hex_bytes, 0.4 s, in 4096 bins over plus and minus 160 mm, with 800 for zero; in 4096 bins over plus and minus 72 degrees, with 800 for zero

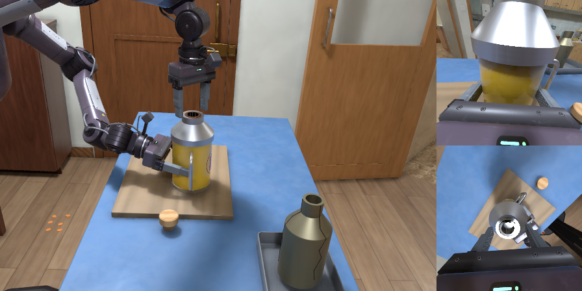R -47 374 923, 1 100 0, -74 1 -68, 70. L -44 530 925, 96 21 -16, -17 0 -99, 102. Base. Camera 613, 2 46 89, 100 -5 0

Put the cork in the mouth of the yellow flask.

904A6573C86589D6B25DA8028027FD8008008002A7800800800
